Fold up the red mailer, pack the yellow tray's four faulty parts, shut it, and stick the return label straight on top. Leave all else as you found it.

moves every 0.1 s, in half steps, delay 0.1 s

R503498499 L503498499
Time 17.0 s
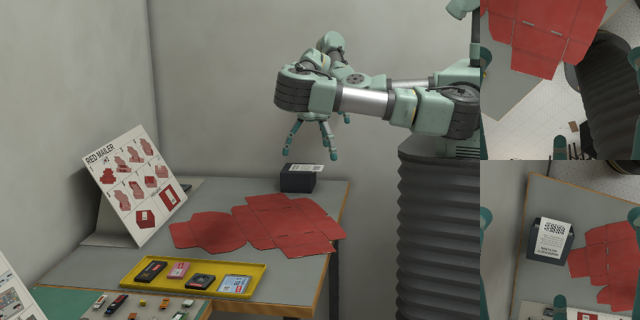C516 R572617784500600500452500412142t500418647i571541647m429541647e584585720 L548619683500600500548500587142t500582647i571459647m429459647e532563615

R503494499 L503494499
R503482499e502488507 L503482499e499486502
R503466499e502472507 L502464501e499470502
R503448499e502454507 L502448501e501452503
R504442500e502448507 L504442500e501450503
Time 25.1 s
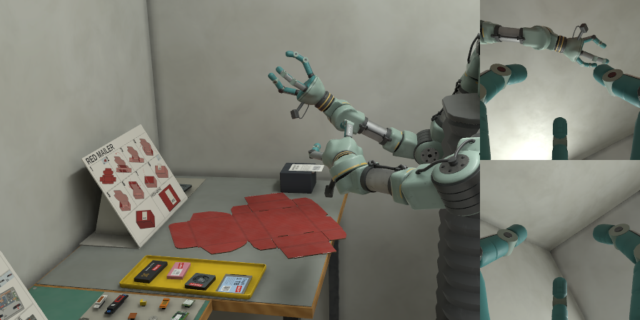C516 R526570723418442498546436438078t500453646i541523647m459523647e640631722 L556603640495498600402520496078t500547647i541477647m459476647e598594524

R479584434540500442500 L491520546500468457500
R483590444540502442500 L492524542498466456500
R488596454537504444500 L497530535496466455500
R491600462538504442500e489484522 L501534530494468455500
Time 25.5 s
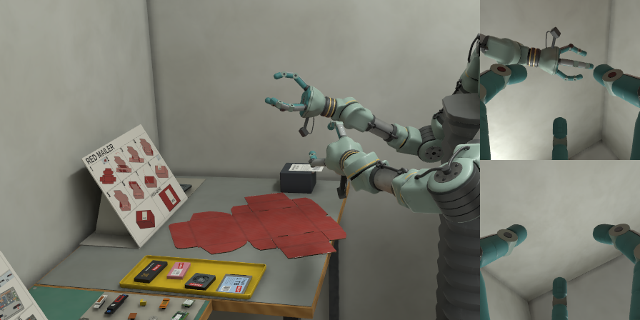C516 R521587711403477489523441423078t500453646i541523647m459523647e642629728 L553607648474502597414546476078t500547647i541477647m459476647e598598528

R494604472536504441500e482480519 L503542520490470453500
R495606479536504441500 L503550514488472454500
R497608486536504441500 L506558502484474457500
R498610489535502438500 L508566495482476459500
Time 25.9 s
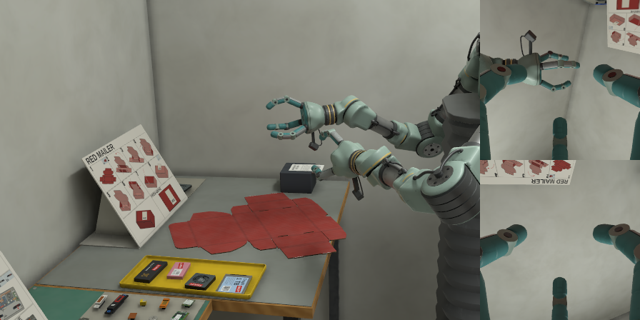C516 R519608705402516491501456410078t500453646i541523647m459523647e638625731 L553616652460518590437566459078t500547647i541477647m459476647e596600532

R500608489533500438500 L509572482477478459500
R502606490533496438500 L511576472475480460500
R506602490531494437500 L510582459471482463500
R509598488529490436500 L509584448471484465500
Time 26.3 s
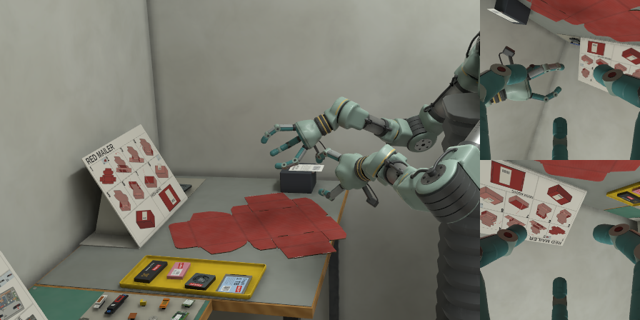C516 R519630704416554498489479403078t500453646i541523647m459523647e629620730 L554631648455541579463572442078t500547647i541477647m459476647e594598532

R513590484525488437500 L508584436471484465500
R517582479522484438500 L507582428469484464500
R523572475520480437500 L507580417469484464500
R526562472518478438500 L507576410470484467500
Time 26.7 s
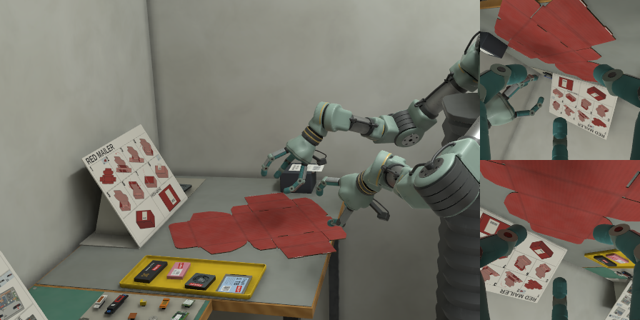C516 R522648700443582503492499400078t500453646i541523647m459523647e618614724 L555648635460565565485565426078t500547647i541477647m459476647e593593529

R529550470515476439500 L507570404472482468500
R533538470512474442500 L509560405474482468500
R534524473509476450500 L509550409477482472500
R533514476506478457500 L510540420482484476500
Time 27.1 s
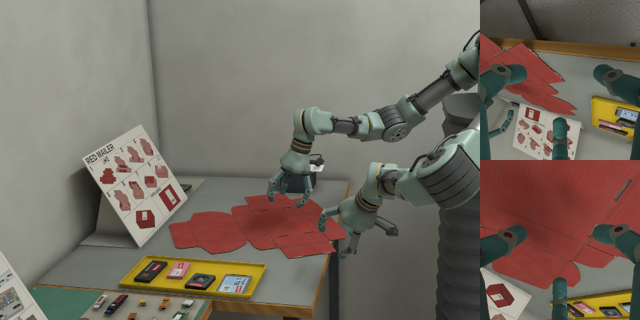C516 R528658695477597505510508401078t500453646i541523647m459523647e607608715 L557662617469582548507552415078t500547647i541477647m459476647e594588525

R526504482504482467500 L509528437486488482500
R522500487503486475500 L505518453491490486500
R514498492501492486500 L504508474495494492500
hold
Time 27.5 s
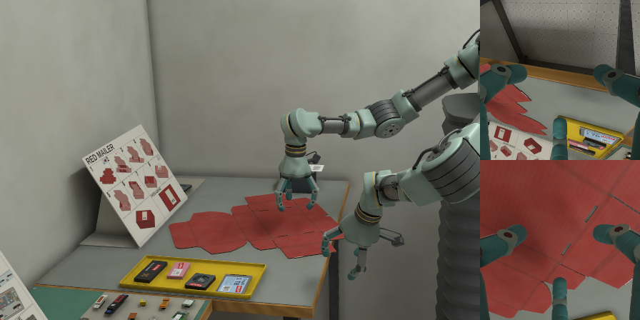C516 R533660691497600507522507403078t500453646i541523647m459523647e602604709 L558667605476589539519544412078t500547647i541477647m459476647e595585522

hold
hold
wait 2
R506496502 L506496502
R507494503 L506494502
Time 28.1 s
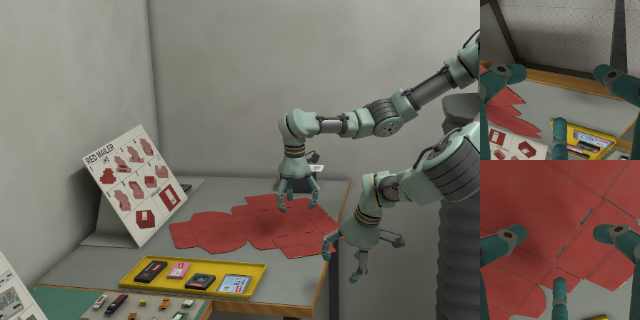C516 R533660691498600507523507403078t500453646i541523647m459523647e602603709 L558668604476589538520543412078t500547647i541477647m459476647e595585522

hold
L503496503
hold
hold
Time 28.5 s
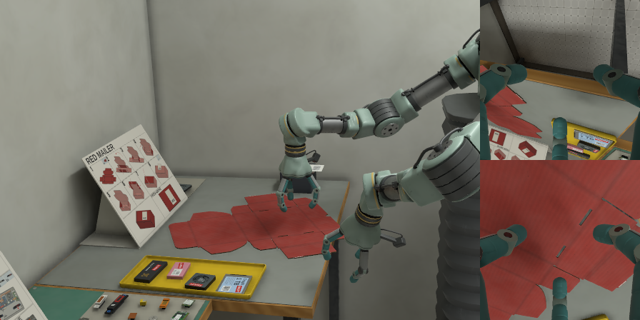C516 R534659691498600507523507403078t500453646i541523647m459523647e602604709 L558667605476589538520543412078t500547647i541477647m459476647e595585522

hold
R504516501
R505536504
R507558505
R504566506
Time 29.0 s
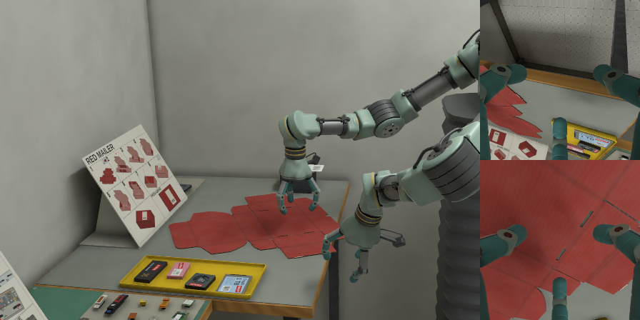C516 R534664692499600507523507403078t500453646i541523647m459523647e603605708 L558667605476589538520543412078t500547647i541477647m459476647e595585522

R505562504
R503548503
R504532501
R504520501
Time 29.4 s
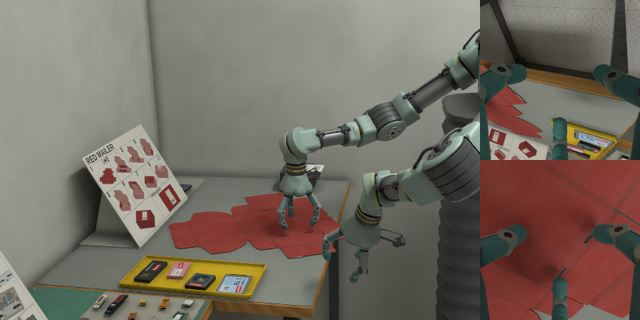C516 R534675692499600507523507403078t500453646i541523647m459523647e603606705 L558667605476589538520543412078t500547647i541477647m459476647e595585522

R504514501
R506512502
R504508501
Rm499501500
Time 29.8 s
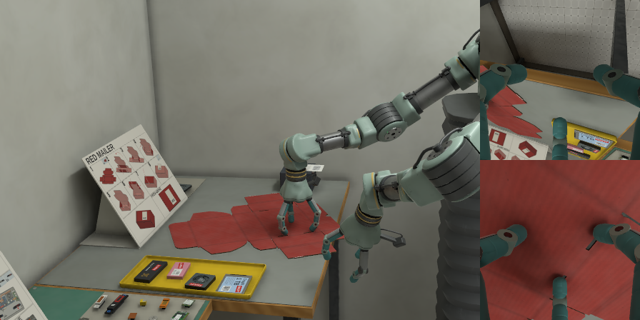C516 R534678692498600507523507403078t500453646i541523646m460523646e602605705 L558667605476589538520543412078t500547647i541477647m459476647e595585522

hold
hold
Ri499501501
hold
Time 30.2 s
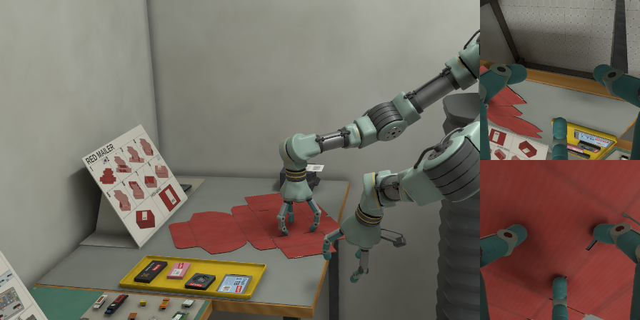C516 R534678692499600506523506403078t500453646i542523646m460523646e602605704 L558667605476589538520543412078t500547647i541477647m459476647e595585523

R508504497
R508504490502502501500m498501501
R513504477502506501500m498502501
R516504463500510500500
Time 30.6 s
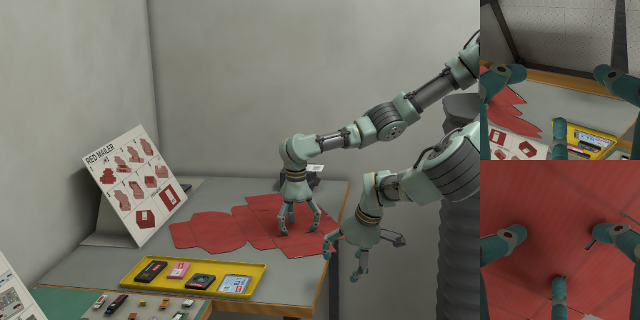C516 R534678691499600507522507403076t500453646i541521646m459521646e602606704 L558667605476589538520543412078t500547647i541477647m459476647e595585522

R522504455500514500500i499504501
R523504451500516500500i500505501m499505501
R525504452500516500500i501506501
R524504449500514500500m500506501
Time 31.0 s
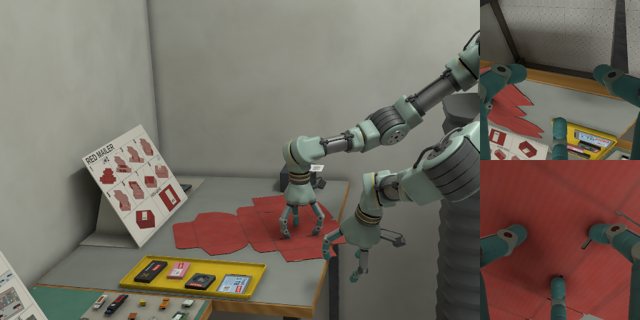C516 R537678683499600507513507401076t500453646i539520647m458522647e604608701 L558667605476589538520543412078t500547647i541477647m459476647e595585522

R523504451500514500500i502507501
R523504451500516500500i503507501m501506501
R525504452500516500500i504508501
R525506452499516497500
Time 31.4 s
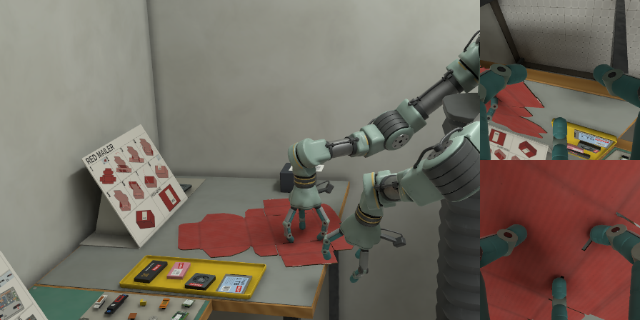C516 R540678675499600507503507400077t500453646i538522647m458524647e606611697 L558667605476589538520543412078t500547647i541477647m459476647e595585522

R525506452499514497500i505508500
R523506453501514498500m502504500
R524506454501514498500i505506500
R524506454501516498500i505505501
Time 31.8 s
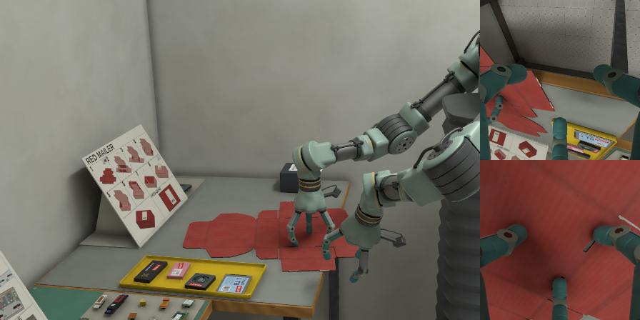C516 R543678667500600507494507400079t500453646i540525646m458524647e607612692 L558667605476589538520543412078t500547647i541477647m459476647e595585522

R526506454501516498500
R524504454500516500500m502503500
R524506456500514500500i504504501
R523506457501514498500
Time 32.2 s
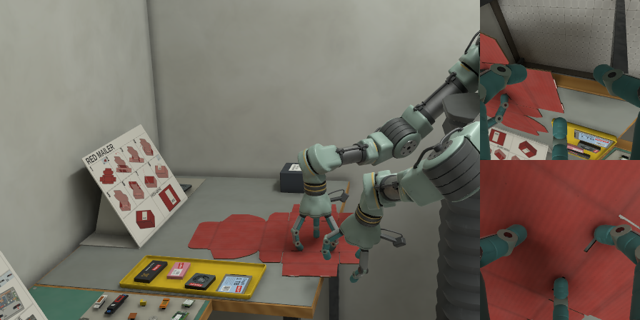C516 R546678659500600507484507401079t500453646i541524647m459525647e608614687 L558667605476589538520543412078t500547647i541477647m459476647e595585522

R523506457501514498500i504504501
R522504461500514500500m501501500
R519504473500510500500
Rm501501500
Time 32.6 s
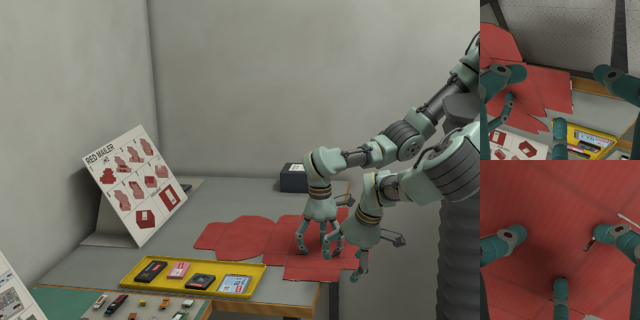C516 R548678652501600506477507403079t500453646i541524647m459525647e609615683 L558667605476589538520543412078t500547647i541477647m459476647e595585522

Rm501500500
hold
hold
R510504497500504500500m502499500
R510504495500506500500
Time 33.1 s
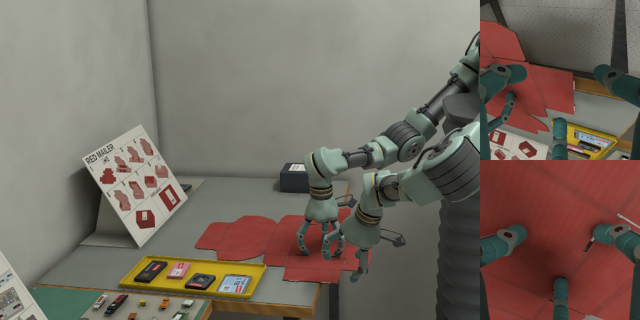C516 R549678652501600506475507403079t500453646i540523647m459525647e610615683 L558667605476589538520543412078t500547647i541477647m459476647e595585522

Ri505505500
R509502499 L505498504
R505484504m502500500 L517502522495498502500
R502466518500504500500 L531506546491496507500
